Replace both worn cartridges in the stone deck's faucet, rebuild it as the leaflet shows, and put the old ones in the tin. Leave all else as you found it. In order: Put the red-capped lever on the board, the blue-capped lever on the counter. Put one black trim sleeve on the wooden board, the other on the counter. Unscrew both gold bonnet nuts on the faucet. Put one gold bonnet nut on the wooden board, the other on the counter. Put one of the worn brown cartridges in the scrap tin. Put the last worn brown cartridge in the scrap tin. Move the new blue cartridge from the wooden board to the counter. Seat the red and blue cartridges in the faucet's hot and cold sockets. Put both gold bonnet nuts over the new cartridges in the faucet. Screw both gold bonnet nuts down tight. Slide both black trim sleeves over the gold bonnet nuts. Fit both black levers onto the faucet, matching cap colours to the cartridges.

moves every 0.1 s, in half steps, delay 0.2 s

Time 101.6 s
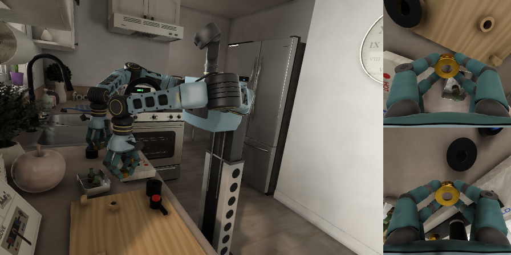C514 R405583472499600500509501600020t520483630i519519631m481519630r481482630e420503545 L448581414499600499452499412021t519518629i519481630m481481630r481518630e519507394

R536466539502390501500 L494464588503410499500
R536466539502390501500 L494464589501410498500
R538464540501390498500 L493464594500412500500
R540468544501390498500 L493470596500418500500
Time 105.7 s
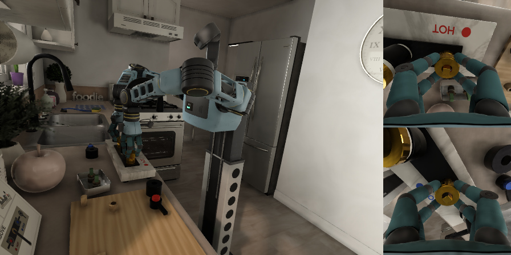C514 R421581490500600500400500509020t519482630i519518630m481519630r481482630e419505564 L445581448500600500557500418021t519518630i519481630m481481630r481518630e504502406

R503510499500502500500i501473487m501473487r501527487 L502510501500502500500
R503506499500516500500i501473487m501473487r501527487 L503504499500514500500
R503502499499534502500i501473487m501473487r501527487 L503502499500532500500
R503500499499560502500i501473487m501473487r501527487 L503500499500560500500
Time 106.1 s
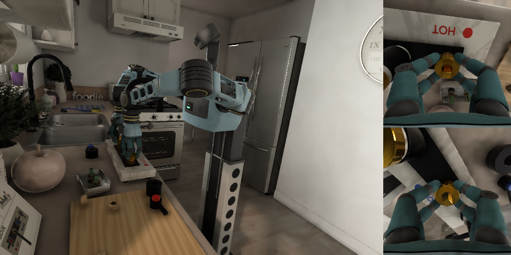C514 R421583490501600500401501510020t519482630i519518630m481519630r481481630e419506563 L445583449500600500557500418021t519518630i519481630m481481630r481518630e503503406

R503500499500584500500i501473487m501473487r501527487e501492498 L503500499500584500500
R502500501500604500500i501473487m501473487r501527487 L503500499500604500500
R502500501500616500500i501473487m501473487r501527487 L502500501500616500500
R502500501500622500500i501473487m501473487r501527487e502492496 L502500501500622500500i501527487m501525488r501474487
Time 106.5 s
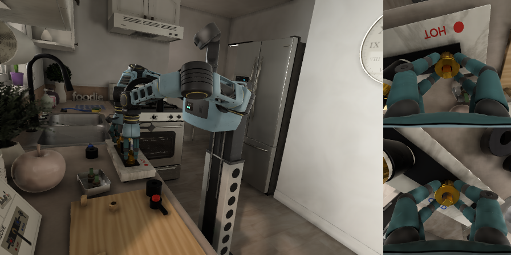C514 R422583490500600500412500547020t519482630i519518630m481519630r481482630e419505563 L445583449500600500522500402021t519518630i519481630m481481630r481518630e503504406

R502500501500626500500i501473487m501473487r501527487 L502500501500622500500i501527487m501525488r501474487
R502500501500626500500i501473487m501473487r501527487 L502500501500622500500i501527487m501525488r501474487e502508496
R502500501500626500500i502473487m502473487r502527487 L502500501500624500500i501527487m501525488r501474487
R502500501499624502500i502473487m502473487r502527487 L502500501500624500500i501527487m501525488r501474487
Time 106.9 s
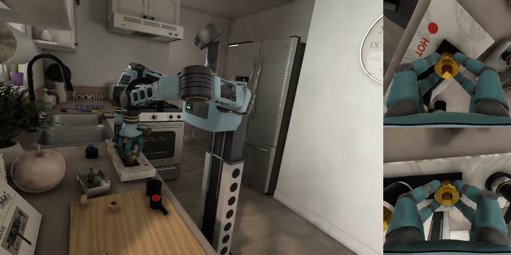C514 R421583490500600500476500597020t519482630i519518630m481519630r481481630e419503563 L445583449500600500443500418021t519518630i519481630m481481630r481518630e503507405

R502500501500624500500i502473487m502473487r502527487e502488492 L502500501500624500500i501527487m501525488r501474487
R502500501500624500500i502473487m502473487r502527487 L503500499500624500500i501526487m501525488r501474487
R502500501500626500500i502473487m502473487r502527487 L503500499500624500500i501527487m501525488r501474487
R502500501500626500500i502473487m502473487r502527487 L503500499500622500500i501527487m501525488r501474487
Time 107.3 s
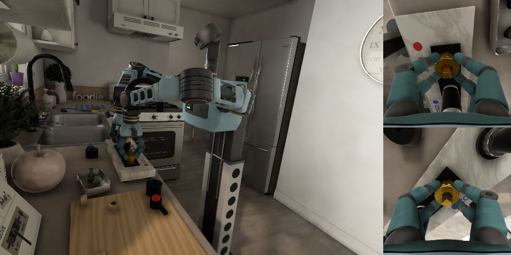C514 R421583490500600500549500587020t519482630i519518630m481519630r481481630e420502562 L445583449500600500402500480021t519518630i519481630m481481630r481518630e504508404

R502500501500626500500i502473487m502473487r502527487 L503500499500622500500i501527487m501525488r501474487
R502500501500624500500i502473487m502473487r502527487e504488488 L502500501500624500500i501527487m501525488r501474487
R502500501500624500500i502473487m502473487r502527487 L502500501500624500500i501527487m501525488r501474487e501508498
R502500501500626500500i502473487m502473487r502527487 L503500499500624500500i501527487m501525488r501474487
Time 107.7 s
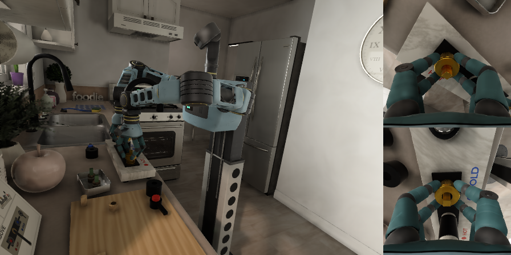C514 R421583491500600500593500537020t519482630i519518630m481519630r481481630e420501562 L445583449500600500410500544021t519518630i519481630m481481630r481518630e504510404

R502500501500626500500i502473487m502473487r502527487 L502500501500624500500i501527487m501525488r501474487
R502500501500626500500i502473487m502473487r502527487e497506496 L502500501500624500500i501527487m501525488r501474487
R502500501500624500500i502473487m502473487r502527487 L500500500500622500500i501527487m502525488r502474487
R502500501500624500500i502473487m502473487r502527487 L500500500500622500500i502527487m502525488r502474487
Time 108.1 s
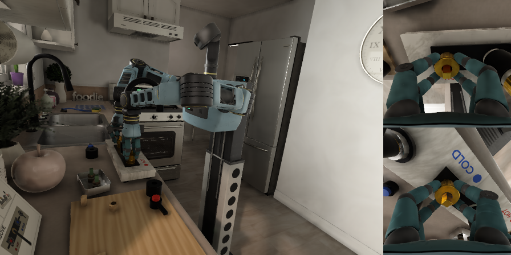C514 R422583490500600500589500454020t519482630i519518630m481519630r481481630e421498561 L445583449500600500474500597021t519518630i519481630m481481630r481518630e504512403

R502500501500618500500i502473487m502473487r502527487 L500500500500616500500i502527487m502525488r502474487
R500500500500584500500i502473487m502473487r502527487 L500500500500582500500i502527487m502525488r502474487
Ri502473487m502473487r502527487 L500500500500542500500i502527487m502525488r502474487
Ri502473487m502473487r502527487 Li502527487m502525488r502474487
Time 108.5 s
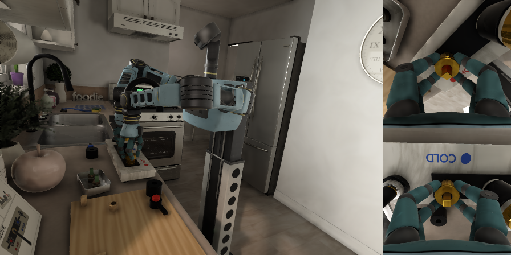C514 R422583490500600500539500408020t519482630i519518630m481519630r481482630e421498561 L445583449500600500540500591021t519518630i519481630m481481630r481518630e504513403

Ri502473487m502473487r502527487 Li502527487m502525488r502474487
Ri502473487m502473487r502527487 Li502527487m502525488r502474487
Rt499512496i501479491m501479491r501521491 Lt499489496i501521491m501519492r501480491
R502500501500498500500t500504499i500493498m500493498r500507498 L502500501500496500500t500496499i500507498m500507498r500493498e499494502
R502500501500492500500t500499500i500501500m500501500r500499500 L502500501500490500500t500501500i500499500m500499500r500501500
